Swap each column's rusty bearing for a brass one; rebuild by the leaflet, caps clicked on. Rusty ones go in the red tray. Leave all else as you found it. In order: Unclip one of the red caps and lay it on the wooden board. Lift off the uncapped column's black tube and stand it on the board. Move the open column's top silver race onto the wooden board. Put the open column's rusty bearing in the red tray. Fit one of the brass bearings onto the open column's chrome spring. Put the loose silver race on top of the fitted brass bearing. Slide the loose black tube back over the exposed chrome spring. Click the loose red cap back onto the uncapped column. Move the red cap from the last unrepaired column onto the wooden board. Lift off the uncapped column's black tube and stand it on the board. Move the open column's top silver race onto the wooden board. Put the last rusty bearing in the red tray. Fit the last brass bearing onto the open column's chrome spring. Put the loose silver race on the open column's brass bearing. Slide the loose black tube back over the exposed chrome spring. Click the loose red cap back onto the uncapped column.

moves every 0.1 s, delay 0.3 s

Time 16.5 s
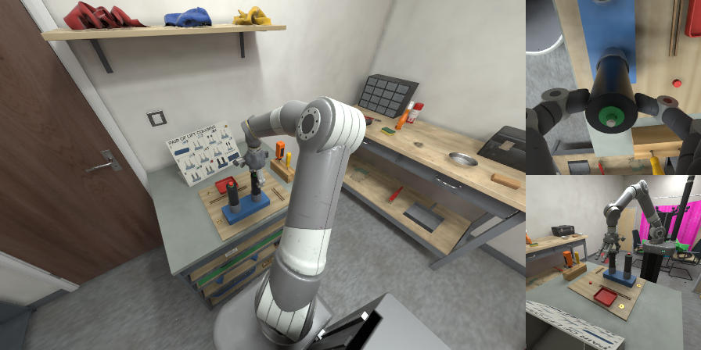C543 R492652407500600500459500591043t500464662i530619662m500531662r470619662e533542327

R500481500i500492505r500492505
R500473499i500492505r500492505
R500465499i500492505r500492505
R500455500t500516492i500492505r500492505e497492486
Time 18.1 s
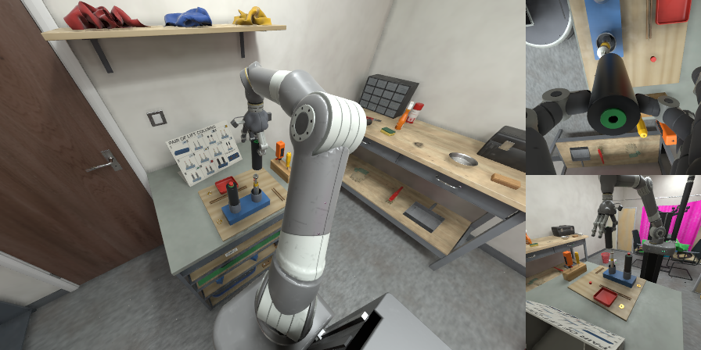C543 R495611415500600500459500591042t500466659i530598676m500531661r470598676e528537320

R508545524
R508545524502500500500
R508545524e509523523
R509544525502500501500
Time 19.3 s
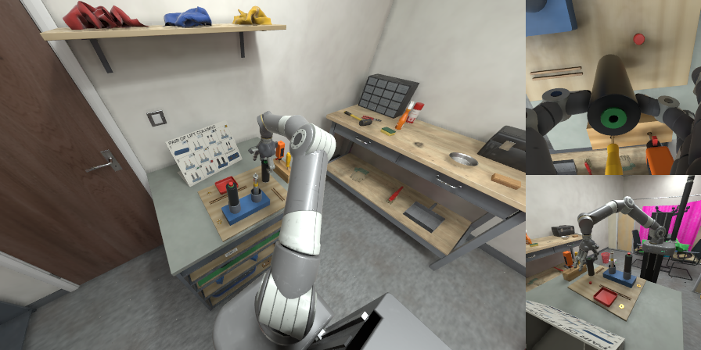C543 R505665446499600502459498591042t500466659i530598676m500531661r470598676e535569354

hold
R500498499
R500499499
R500505500501500500500
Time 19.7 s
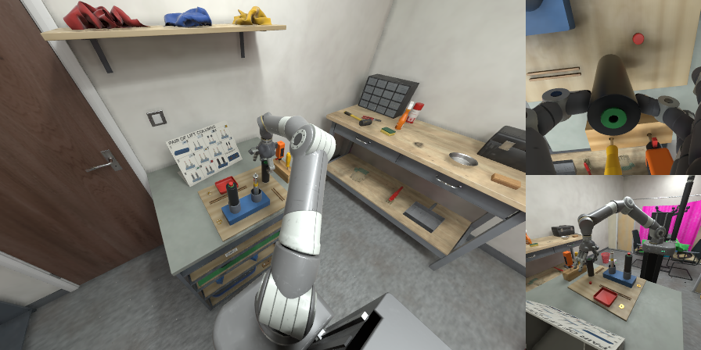C543 R505666446499600503459497591042t500466659i530598676m500531661r470598676e536569354

R500511500
R500512499500500501500
R500509500e506506502
R500506500
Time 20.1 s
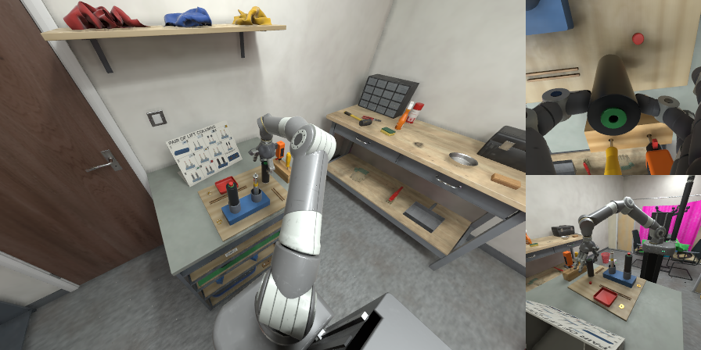C543 R505668447499600503459496591042t500466659i530598676m500531661r470598676e536569354

R500504500
R500501499
hold
hold
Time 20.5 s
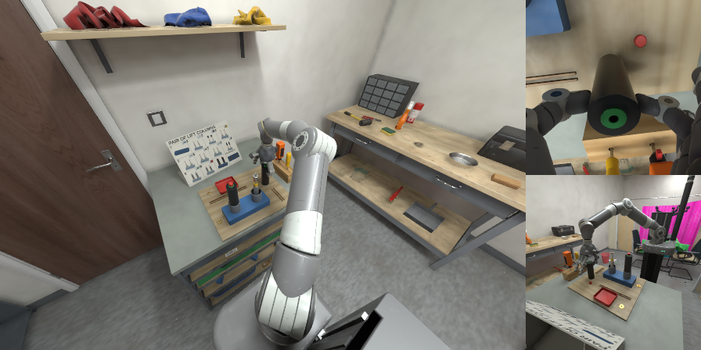C543 R505672447498600503459496591042t500466659i530598676m500531661r470598676e537572355

hold
R500501500t500508497m500486495
Rt500500501m500499500
Rt500499500m500501500
Rt500498500m500502500
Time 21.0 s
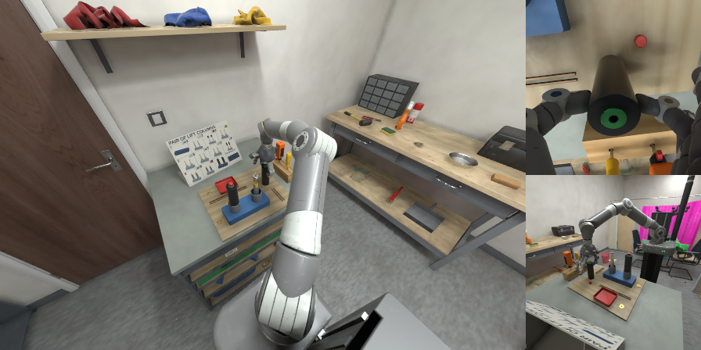C543 R505672447498600504459496591042t500466659i530598676m500531661r470598676e538572355

Rt500497501m500503500
Rt500494505i500508496m500507506r500508496
Ri500515491m500506506r500515491
Rt500498502i500518488m500503504r500518488
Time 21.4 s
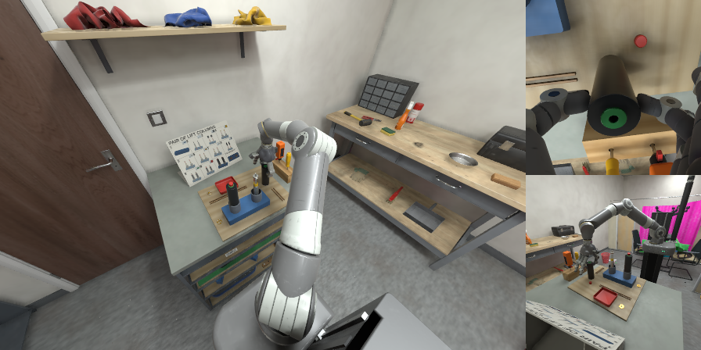C543 R505673447498600503459496591047t500463659i530598676m500534661r470598676e537572356

Ri500514489m500499500r500514489
Rt500502499i500510492r500510492
R500495500i500508493r500508493
R500486500t500500499i500506495r500506495
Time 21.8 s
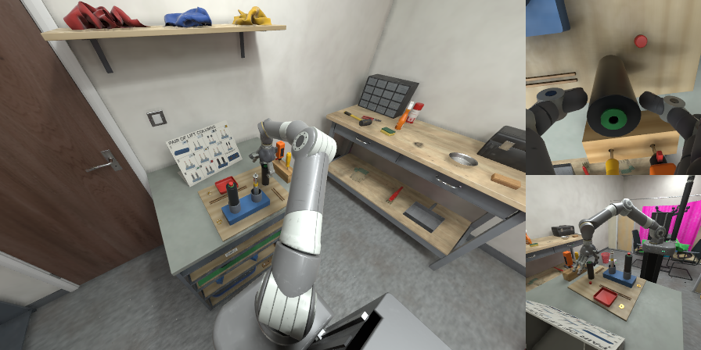C543 R505673447498600503459496591057t500459664i530616664m500540667r470616664e537572356

R500478499t500499500
R500473499
R499476496i500501499r500501499
R496483490
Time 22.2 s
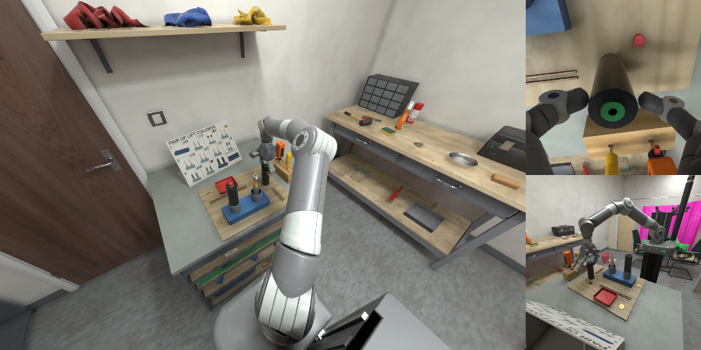C543 R505669447498600504459496591056t500460663i530623658m500539666r470623658e537571355

R493486480499500499500
R490482471498500499500
R488476465497500499500e500475478
R488471463497500499500e499475476
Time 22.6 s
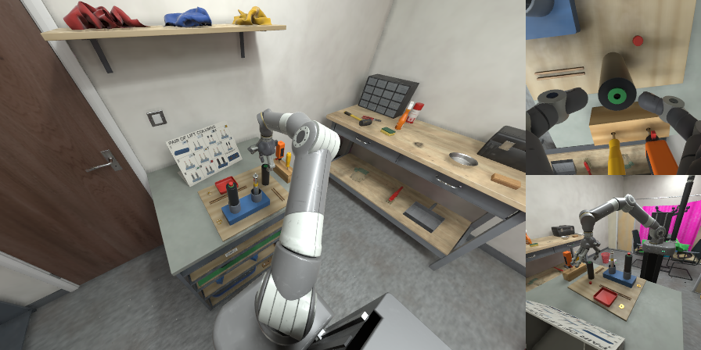C543 R504660443498600504459496591057t500459664i530624657m500539666r470624657e536565351

R488469463497500499500
R487469463496500499500
R487473463496500499500
R487481462497500499500
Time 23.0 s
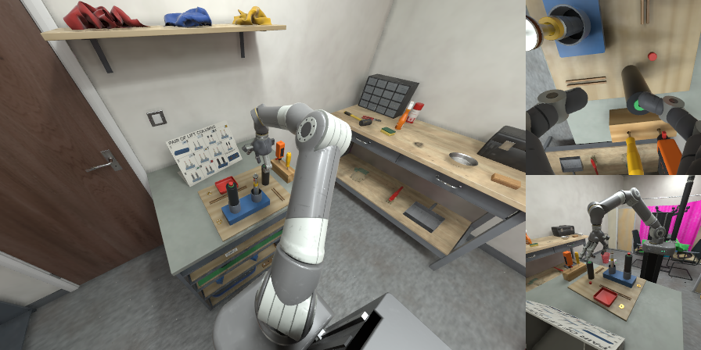C543 R499648428500600501459499591057t500459664i530624657m500539666r470624657e536554341

R490489467497500499500
R492498476497500499500
R495503487
hold
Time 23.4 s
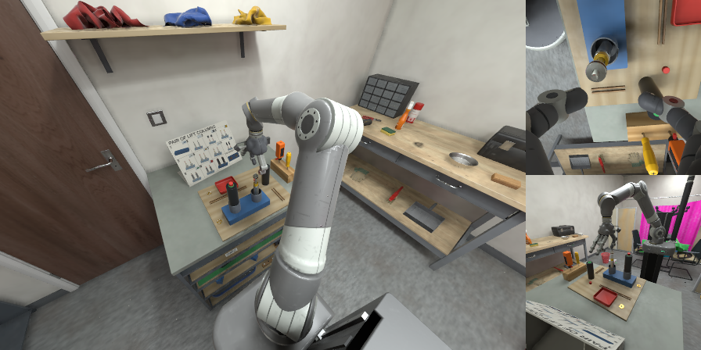C543 R494638412502600498459503591057t500459664i530624657m500539666r470624657e533543328

hold
hold
hold
R500506500t500509494m500491494
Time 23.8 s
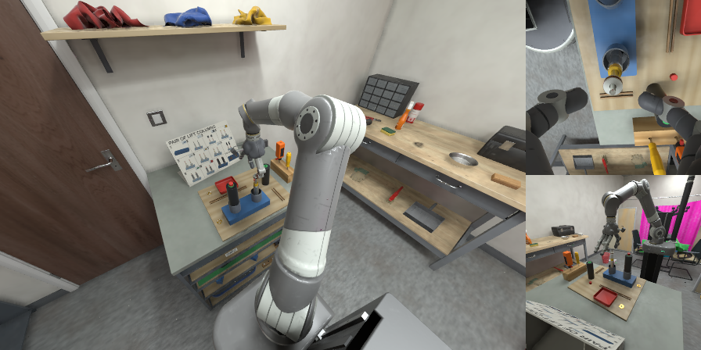C543 R492638407502600496459505591057t500459664i530624657m500539666r470625657e531540324

R500511499t500513494m500488494
R500513499m500489495e505504505
R500512499m500493499
R500510500m500495500
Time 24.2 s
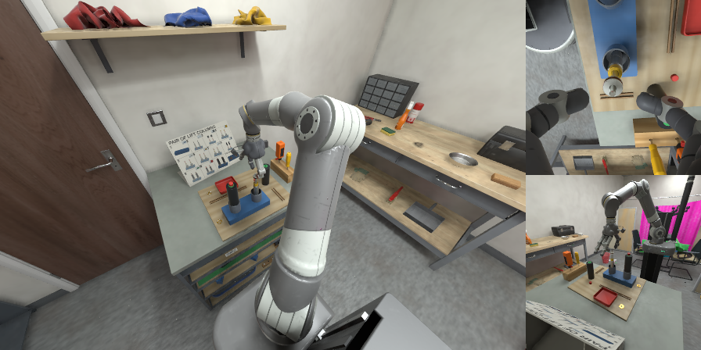C543 R492640407502600495459505591048t500463661i530625657m500534663r470625657e532540325

R500507500t500502501
R500503500t500503501
hold
hold
